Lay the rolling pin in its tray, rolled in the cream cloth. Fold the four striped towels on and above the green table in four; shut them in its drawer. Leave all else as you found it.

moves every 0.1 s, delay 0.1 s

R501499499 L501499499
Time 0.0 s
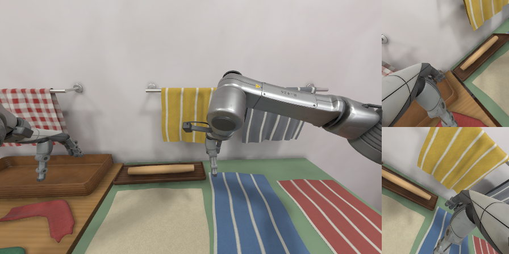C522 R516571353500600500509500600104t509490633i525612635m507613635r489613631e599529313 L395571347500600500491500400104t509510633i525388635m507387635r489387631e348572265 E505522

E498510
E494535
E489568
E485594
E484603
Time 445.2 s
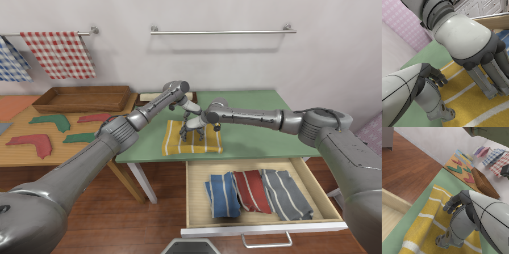C546 R500648371500600500400500507066t512510634i525592635m507592635r488593631e595577322 L502646399500600500400500506066t512490634i525408635m507408635r488407632e438589326 E500546

R500504497 L499506499
R499503494 L500506498
R499501490 L499506498
R499501489 L499505498
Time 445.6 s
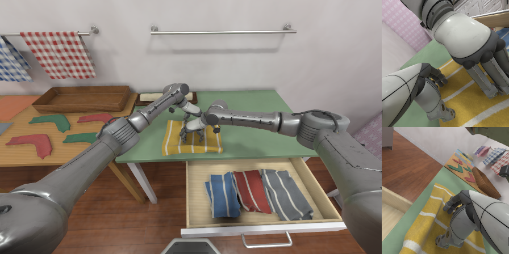C546 R500650370500600500400500507066t512510634i525592635m507592635r488593631e595578321 L502649399501600500400501506066t512490634i525408635m507408635r488407632e439590325 E500546

R499500490 L500503498
R499500491 L500501498
hold
L499499498
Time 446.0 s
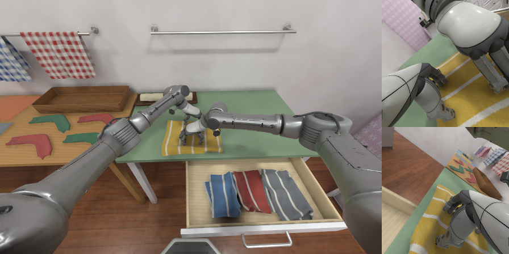C546 R500651366500600500400500507066t512510634i525592635m507592635r488593631e597579320 L502651399501600500400500506066t512490634i525408635m507408635r488407632e440590325 E500546

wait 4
L499498498
hold
hold
hold
R499500498t500499500
R499501498 L499501498
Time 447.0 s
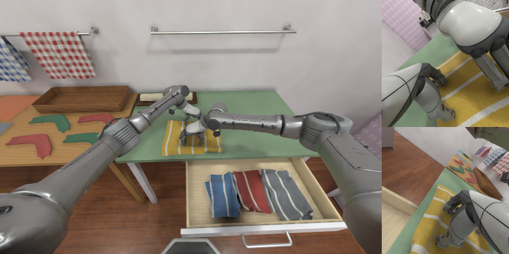C546 R500651366500600500400500507066t512510634i525592635m507592635r488593631e597579320 L502651399501600500400500506066t512490634i525408635m507408635r488407632e440590325 E500546

R500502499 L499503498
R500501499 L500504498
R500501499 L500503498
L499503498
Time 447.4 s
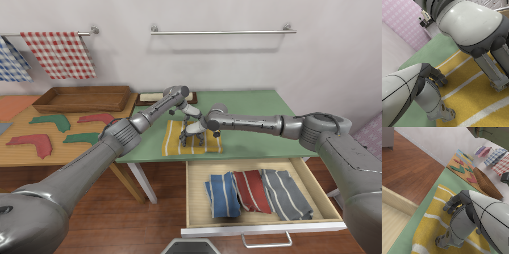C546 R500652366500600500400500507067t512509634i525592635m507592635r488593631e596579321 L502652399501600501400501506066t512491634i525408635m507409635r488407632e441590326 E500546

R500501500
R500502500 L499503498t500499500
Li500500501
R500502499 Lm500499501
hold
Rm499501501 Lm499498501
Ri500501500 Lt500498500i500499500
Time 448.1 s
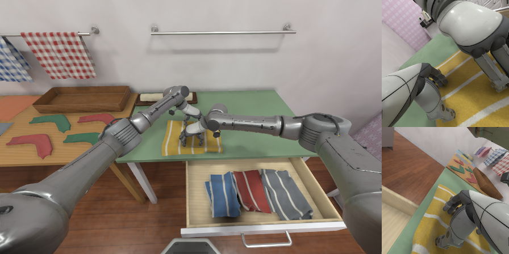C546 R500652367500600500400500507067t512509634i525592635m506592635r488593631e596580321 L502652400501600501400501506066t512491634i525408636m506408635r488407632e441590326 E500546

Rt500503500i500498500m500498501r501498500 Lt501497500i500502500m500501500r500503500
R501502500500498499500t500507500i500496500m500498500r501495500 L498503498499499501500t500493500m500502500r500506500
R501502500500497499500t501515499i500492500m500496500r500494500 L498503498499498501500t501485499i500507499m500505499
R502502499t501521497i499488499m500493499r500495500 L497503498500497501500t501478498i500511499m500507499r500504500
R502502499500498500500t501519497i499487499m500492499r500495500 L497503498500497501500t501480497i499512499m500508499r500504500
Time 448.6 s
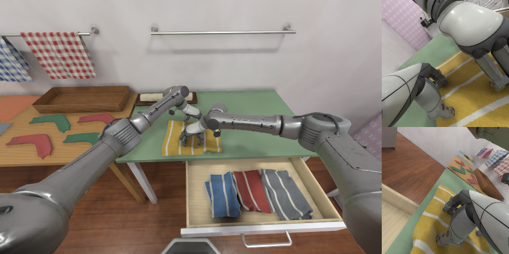C546 R500652367500600501400500504050t514521633i525586635m506588635r489587631e596579321 L502652399501600500400501504050t514480634i525414635m506413634r488413632e440591325 E500546

R502502499500497500500t500515497i499488498m500491499r500493500 L496502498500497501500t501484497i499512499m500509500r500507500
R502502499499497499500t500509499i500489499m500492500r500491500 L496502498500497500500t500490498i499511499m500509500r500509500
R502502499500497499500t499502500i500494499r500492500 L496503499500497500500t499497500i500507499r500508499
R502501499500497499500t498498501i500496500m500496500r500493500 L497503499500497501500t498501501i500504500m500505500r500507499
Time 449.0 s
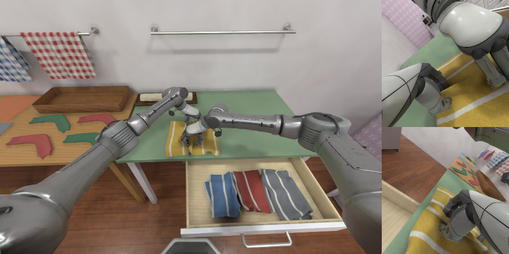C546 R501652367499600500400499500024t516536631i524574634m506578634r489578631e596579321 L501652399501600500400501500024t516464631i524425634m506423634r488422632e438593324 E500546

R503502499500497499500t498496502i500498501m500497501r500494500 L497502498500497501500t498504502r500506500
R503502499500497499500t498496501 L496503498500497501500t498504501i500501501
Rt499497501r500497500 L495503499500497501500t499503501m500502501r500504500
R503503499500498499500t499502500i500496500m500497500r500497500 L496503499500497501500t499498500i500504500m500503501
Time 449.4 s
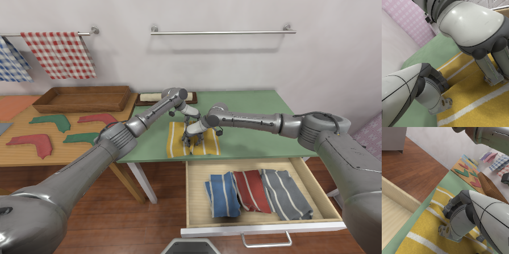C546 R501652367499600501400500496026t516531633i524573635m506575635r489572631e596579321 L501652399501600500400501496026t516468633i524425635m506426634r488428631e436594324 E500546

R503503499500497499500t500502500i500497500 L496504499500497501500t500497500m500503500
R503503500499497499500t500508498i500494499m500496499r500498500 L496505498500497501500t500491498i500507499m500504499r500502500
R503503500499497499500t500512497i500492498m500495499r500498500 Lt500489497i500508498m500505499r500503500
R503503500500497499500t501513496i500491498m500495499r500498500 L496504498500497501500t500488496i500509498m500505499
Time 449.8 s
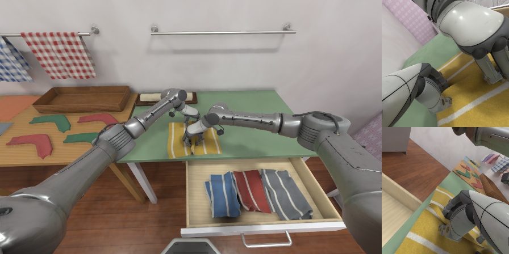C546 R502652367500600500400500492015t517538632i524568634m506571634r489569631e595579322 L500652399501600500400501493016t517462632i524430634m506430634r489431631e434595323 E500546

R502502499500497499500t500510497i500493498m500496499r500498500 L496503499500497501500t500490496i499508498m500505499r500502500
R502502499t499506498i500495499m500497500r500497500 Lt499493498i499506499r500502500
R501501499500499500500t499502500 L497503499500499500500t499497500m500502500r500502500
Rt499500501i500497500r500497500 Lt498499501i500502501r500502500
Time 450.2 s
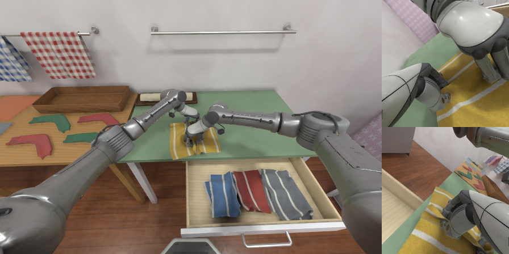C546 R503652367500600500401500489004t518545630i524564633m506566633r489566631e595579322 L500652399501600500401501490002t518454630i524437633m506434633r489434631e433596323 E500546

R501502499t498498502i500499501m500499501 Lt498502501i500501501m500501501r500502500
Rt498496502i500500501m500500501r500498500 Lt498504502i501500501r500503500
R501502499t498495502r500497500 Lt498505502i501499501m500501501r500503500
Rm500499500 L498503498t498505502
Rt499496501i500501501m500500501 Lt499505502i500498501
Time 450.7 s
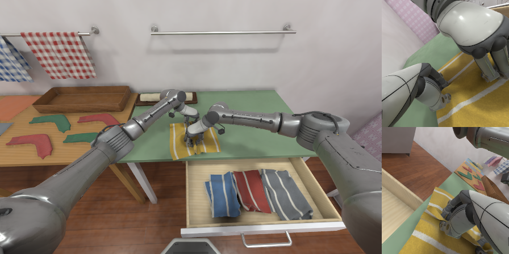C546 R503652367499600500401499489007t517541632i524563634m506566634r489563632e595579322 L500652399501600501401501490004t518457632i524437634m506436634r489437631e433596323 E500546

Rt499496501 Lt499505502m500500501r500501500
Ri500502501r500499500 Lt499505502i500497501r500501500
Rt499497501 Lt499505502
Rt499497501r500499500 Lr500501500
Lr500501500
Li501498501
Lr500501500
R501502499t499500500i501500500m500499500 L498503499t499506502
R501499499t500504499i500498500m500498500 L498501499r500498500
R501498499t500509498i500496499m500497499 L498499498t499505502i500500501r500495500
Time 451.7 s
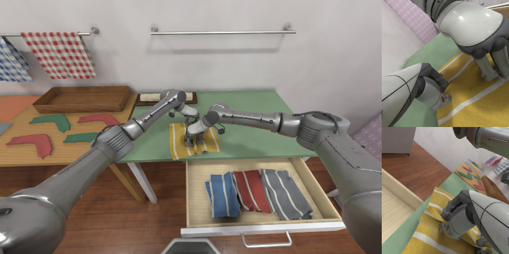C546 R503652367500600500401500489009t517539633i525563634m506565635r489561632e595579322 L500652399501600501401501490006t517458633i525436635m506436635r489440631e433596323 E500546

Rt501512496i499494498m500496499r500499500 Lt499500500r500499500
R500498499t500509497r500498500 Lt500495498i500503499m500502499r500503500
Rt500505499i499496499 Lt500496499i500502499m500502500
Rt500508497i499494498m500497499 Lt500494499i500503499m500503500
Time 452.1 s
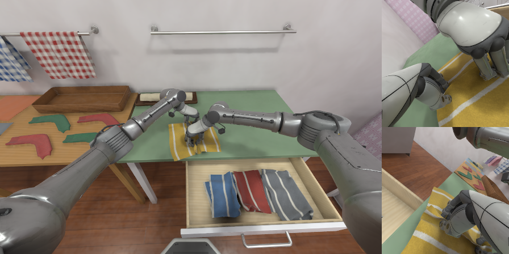C546 R503651366500600500401500489002t518544632i524561634m506562634r489560632e596578321 L499652399501600500401501490004t517457633i525437635m506437635r489439631e432596322 E500546

Rt500512495i499492497m500496498 L499499499t501489497i499506498m500504499
Rt501513495i499491497r500498500 Lt501485494i499508497m500505498r500501500
Rt501512496 Lt501486494i499509497m500505498
Rt501512496m500496499 Lt501486494r500501500
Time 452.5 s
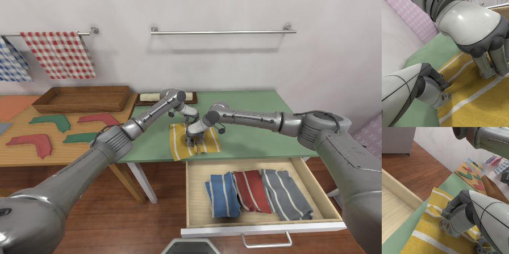C546 R503651366500600500401500489001t518545632i524561635m507562634r489559632e596578321 L499652399501600500401501490000t518454632i525439634m506439635r489441631e432596322 E500546

Rt501513496i499490497 Lt501487494r500501500
Rt501513495m500495498 Lt501486494
Rt501513495r500498499 Lt501486495
Rt501514495i498489496m499494498 Lt501486495i498508497
Rt501514494 Lt501486495
Rt501514494 Lt501486494i498509497m500505498r500501500
R500500499t501514494m500494498r500498500 Lt501486494
Rt501514495 Lt501486494
Rt501514495 Lt501486494
R500500499t501515495i498489496 Lt501486494
